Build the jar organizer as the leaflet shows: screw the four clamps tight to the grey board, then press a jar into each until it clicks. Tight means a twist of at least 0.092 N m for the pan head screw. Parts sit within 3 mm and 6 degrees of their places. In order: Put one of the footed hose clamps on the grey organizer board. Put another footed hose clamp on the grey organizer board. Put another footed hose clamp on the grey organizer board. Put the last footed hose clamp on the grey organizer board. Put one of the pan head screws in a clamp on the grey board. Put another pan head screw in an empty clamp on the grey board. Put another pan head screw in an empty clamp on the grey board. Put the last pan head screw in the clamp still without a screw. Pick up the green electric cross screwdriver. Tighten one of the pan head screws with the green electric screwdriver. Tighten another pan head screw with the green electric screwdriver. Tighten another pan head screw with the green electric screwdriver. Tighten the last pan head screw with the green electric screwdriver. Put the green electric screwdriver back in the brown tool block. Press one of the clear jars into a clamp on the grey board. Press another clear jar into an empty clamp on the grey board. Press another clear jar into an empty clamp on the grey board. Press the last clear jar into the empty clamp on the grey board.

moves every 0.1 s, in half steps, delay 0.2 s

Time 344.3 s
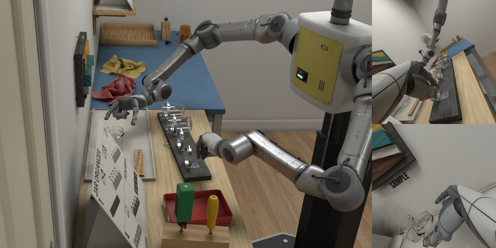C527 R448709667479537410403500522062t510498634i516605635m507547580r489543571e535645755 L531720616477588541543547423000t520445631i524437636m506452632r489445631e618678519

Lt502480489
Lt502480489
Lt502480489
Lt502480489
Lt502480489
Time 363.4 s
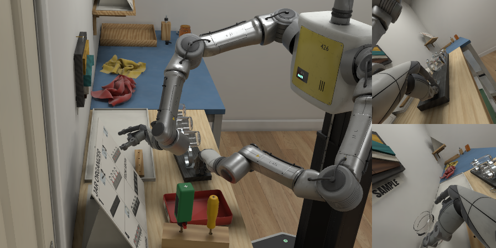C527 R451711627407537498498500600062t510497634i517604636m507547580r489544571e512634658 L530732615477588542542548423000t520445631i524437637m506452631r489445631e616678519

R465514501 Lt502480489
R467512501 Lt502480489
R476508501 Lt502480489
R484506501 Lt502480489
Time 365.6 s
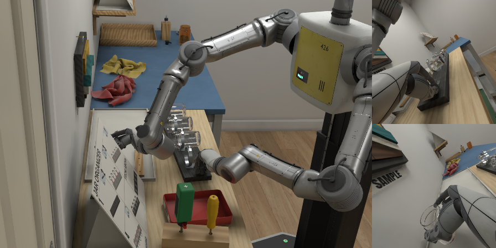C527 R441715627407537498497500600044t512509634i516591636m507547580r489544571e515639654 L530732615477588542542548423000t520445631i524437637m506451631r489445631e616678519

Rt501522498i501480498m500500497r500500497 Lt502480489
Rt502532495i503470494 Lt502480489
Rt502530495m500500497r500500497 Lt502480489
Rt502532494i503470493m500500497r500500497 Lt502480489
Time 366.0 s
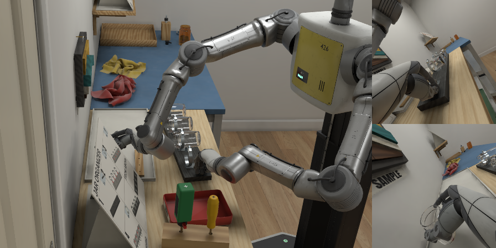C527 R441715627407537498497500600040t512511634i516588636m507547578r489544569e514638654 L531732615477588542542548423000t520445631i524437637m506451631r489445631e616678519

R500500502t502533494m500500497r500500497 Lt502480489
R500496502t502532494m500500497r500500497 Lt502480489
R500492502t502532494m500500497r500501497 Lt502480489
R500484502t502533494m500500497r500501497 Lt502480489
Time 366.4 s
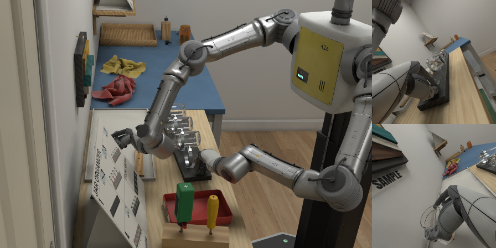C527 R441714627407537497497501600038t512512634i516586635m507547574r489544565e514638654 L530732615477588542542548423000t520445631i524437637m506451631r489445631e616678519

R502476502t502532494m500500497r500501497 Lt502480489
R503472503t502533494m500500497r500501498 Lt502480489
R502476502t502533494m500501497 Lt502480489
R500486502t502533494r500502499 Lt502480489
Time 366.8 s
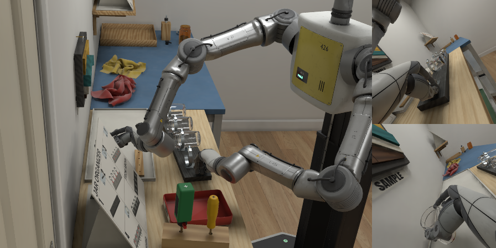C527 R441711627407537497497500600038t512512634i516586635m507547570r489545562e513635656 L530732615477588542542548423000t520445631i524437637m506451631r489445631e616678519

Rt502533494 Lt502480489
Rt502533494 Lt502480489
Rt501533494 Lt502480489
R504496501500498498500t501533494 Lt502480489
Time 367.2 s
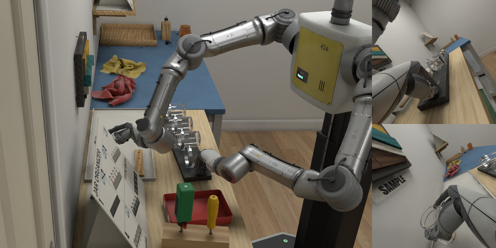C527 R441709627407537498497500600039t512512634i516586635m507548568r489547560e513633656 L530732615477588542542548423000t520445631i524437637m506452631r489445631e616678519

R508490500498496492500t501533494 Lt502480489
R514482499499494484500t501533494 Lt502480489
R522478499499492476500t501533494 Lt502480489
R529480500500488469500t501533494 Lt502480489
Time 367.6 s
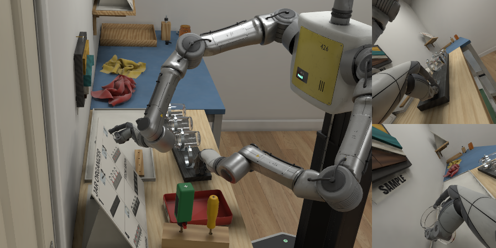C527 R442708627409541496496501600039t512512634i516586635m507548568r489547560e511629659 L530732615477588542542548423000t520445631i524437637m506451631r489445631e616678519

R533482499499486465500t501533494 Lt502480489
R534486497498486464500t501533494 Lt502480489
R536488496498486462500t501533494 Lt502480489
R536490496498486462500t501533494 Lt502480489
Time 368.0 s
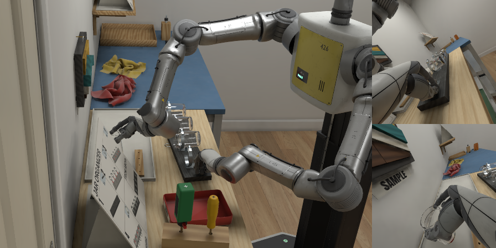C527 R449705626423563486486504599039t512512634i516586635m507548568r489547560e507619667 L530732615477588542542548423000t520445631i524437637m506452631r489445631e616678519

R536492496498486462500t501533494 Lt502480489
R534494497498486462500t501533494 Lt502480489
R536496496498486462500t501533494 Lt502480489
R536498496498484464500t501533494 Lt502480489
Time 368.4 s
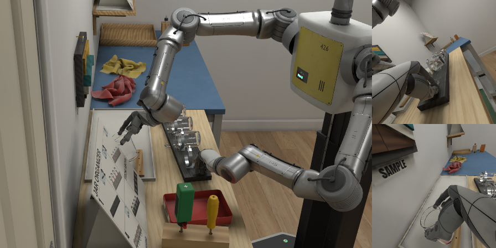C527 R458705624445581479478510597039t512512634i516586635m507548568r489547560e505613676 L530732615477588542542548423000t520445631i524437637m506452631r489445631e616678519

R536500496496484464500t501533494 Lt502480489
R534502497496486462500t501533494 Lt502480489
R534502495498486462500t500533494 Lt502480489
R534504495498486462500t500533494 Lt502480489
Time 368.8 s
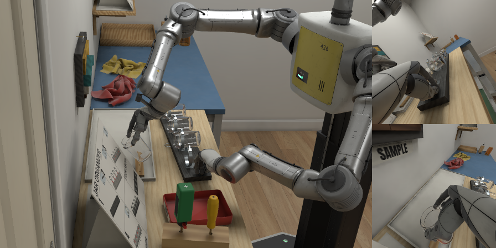C527 R466705623471592473472519594039t512512634i516586635m507548568r489547560e505611683 L530732615477588542542548423000t520445631i524437637m506452631r489445631e616678519

R536506494498484462500t500533494 Lt502480489
R534510497498484462500t500533494 Lt502480489
R532512495498486464500t500533494 Lt502480489
R532514495496486464500t500533494 Lt502480489
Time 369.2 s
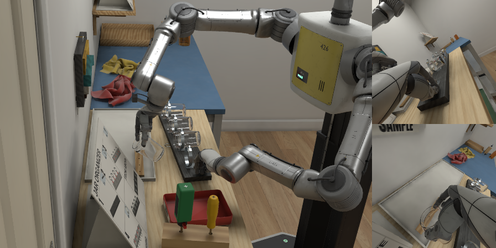C527 R474707622496595470468527591039t512512634i516586635m507548568r489547560e504614687 L530732615477588542542548423000t520445631i524437637m506452631r489445631e616678519

R532516495496486464500t500533494 Lt502480489
R528516496497488468500t500533494 Lt502480489
R522516497498490474500t500533494 Lt502480489
R518518498500492480500t500533494 Lt502480489
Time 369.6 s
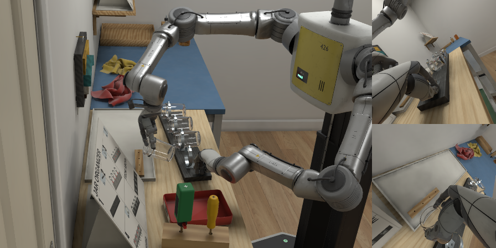C527 R481710621524592470468537587039t512512634i516586635m507548568r489547560e505620687 L530732615477588542542548423000t520445631i524437637m506452631r489445631e616678519

R517522502t500533494 Lt502480489
R517522502t500532494 Lt502480489
R517524504t500532494 Lt502480489
R515520505t500533494 Lt502480489
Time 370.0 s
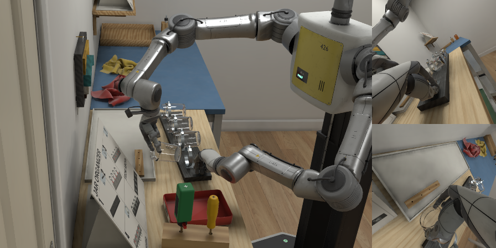C527 R485715621536589471468541586039t512512634i516586635m507548568r489547560e505624686 L530732615477588542542548423000t520445631i524437637m506452631r489445631e616678519

Rt500533494 Lt502480489
Rt500533494 Lt502480489
Rt499532494 Lt502480489
R502498500t499532494 Lt502480489
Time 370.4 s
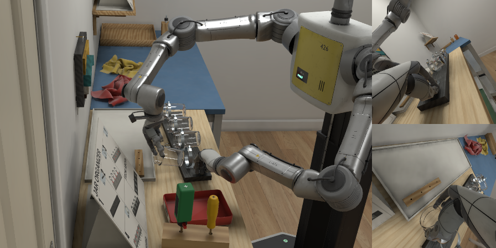C527 R487718621536589471468541586039t512512634i516586635m507548568r489547560e505625687 L530732615477588542542548423000t520445631i524437637m506452631r489445631e616678519

Rt499533494 Lt502480489
R502498502500500498500t499533494 Lt502480489
R502498500t499533494 Lt502480489
Rt499532494 Lt502480489
Rt499532494 Lt502480489
Rt499533494 Lt502480489
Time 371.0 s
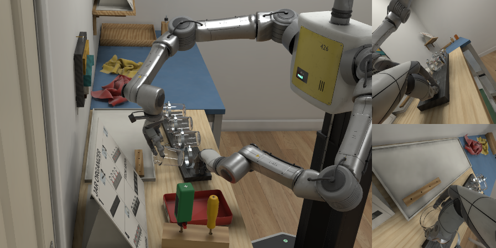C527 R487718621536588471469541585039t512512634i516586635m507548568r489547560e505626687 L530732615477588542542548423000t520445631i524437637m506452631r489445631e616678519

Rt499533494 Lt502480489
Rt499533494 Lt502480489
R505498503500502500500t499532493 Lt502480489
R510498508500504500500t499532493 Lt502480489
R512498510500504500500t499532494 Lt502480489
R512498510500504500500t499532494 Lt502480489
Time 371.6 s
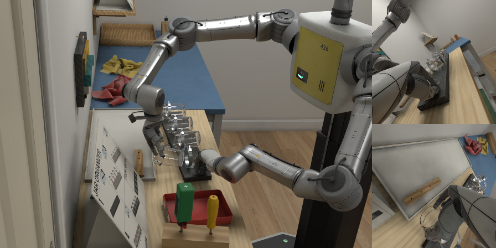C527 R488718621536588470470541586039t512512634i516586635m507548568r489547560e505625687 L530732615477588542542548423000t520445631i524437637m506452631r489445631e616678519

R512498508t499532494 Lt502480489
R516498507t499532494 Lt502480489
R515496505t499532494 Lt502480489
R515494503t499532494 Lt502480489
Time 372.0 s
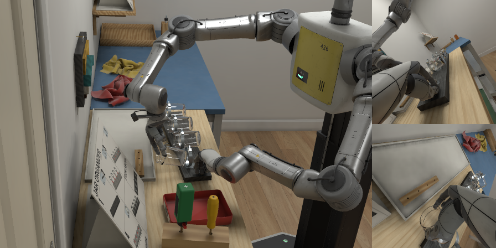C527 R491718623535589469471541586039t512512634i516586635m507548568r489547560e505625690 L530732615477588542542548423000t520445631i524437637m506452631r489445631e616678519

R513494501502500498500t499532494 Lt502480489
R511494502501500496500t499532494 Lt502480489
R509500502502500489500t498532494 Lt502480489
R509508502503500485500t498532494 Lt502480489
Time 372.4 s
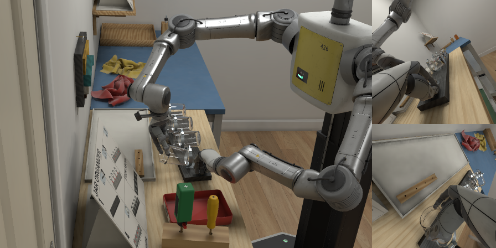C527 R493718623536588470472541587039t512512634i516586635m507548568r489547560e505625690 L530732615477588542542548423000t520445631i524437637m506452631r489445631e616678519

R513516503504500479500t498532494 Lt502480489
R517522504505500474500t498532494 Lt502480489
R522522506505500476500t498532494 Lt502480489
R526520507506500480500t498532494 Lt502480489
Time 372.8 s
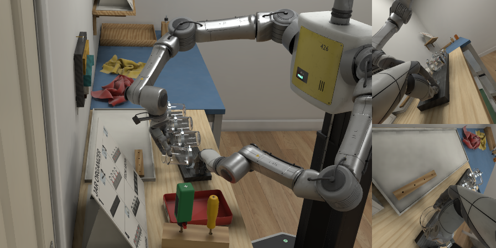C527 R496720624547584472477542588039t512512634i516586635m507548568r489547560e506630688 L530732615477588542542548423000t520445631i524437637m506452631r489445631e616678519

R521510504503500487500t498532494 Lt502480489
Rt498532494 Lt502480489
Rt498532494 Lt502480489
Rt498532494 Lt502480489
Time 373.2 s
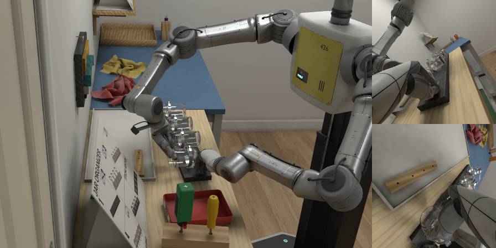C527 R500723625557578474482542589039t512512634i516586635m507548568r489547560e506634686 L530732615477588542542548423000t520445631i524437637m506452631r489445631e616678519

Rt498532494 Lt502480489
R515498503500500498500t498532493 Lt502480489
R530498508501500496500t498532493 Lt502480489
R539500510t498532494 Lt502480489
R537498508t498532494 Lt502480489
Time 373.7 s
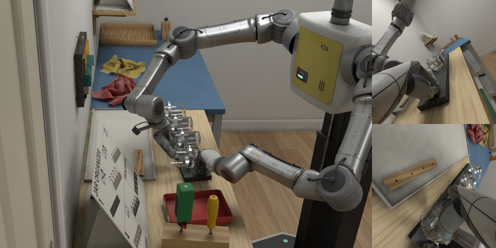C527 R503723626558578474483542589039t512512634i516586635m507548568r489547560e506634688 L530732615477588542542548423000t520445631i524437637m506452631r489445631e616678519

R530498508t498532494i504470494 Lt502480489
R522498506t498532494 Lt502480489
R515500505t498532494 Lt502480489
R513500503t498532493 Lt502480489
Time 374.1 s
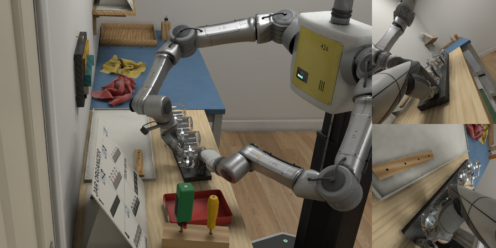C527 R509723627558578474483542589039t512512634i519586636m507548568r489547560e506633691 L530732615477588542542548423000t520445631i524437637m506452631r489445631e616678519

R513502503t498532493 Lt502480489
R513502503t498532493 Lt502480489
R513502503t498532494 Lt502480489
R513502503t498533494i500471493 Lt502480489
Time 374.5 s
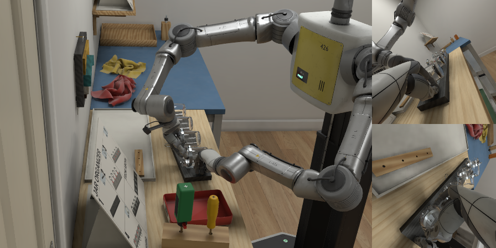C527 R510723628558578474484542589039t512512633i519585636m507548568r489547560e506633692 L530732615477588542542548423000t520445631i524437637m506452631r489445631e616678519

Rt499532494 Lt502480489
Rt499533494 Lt502480489
Rt499533494 Lt502480489
Rt499533494 Lt502480489
Rt499533494 Lt502480489
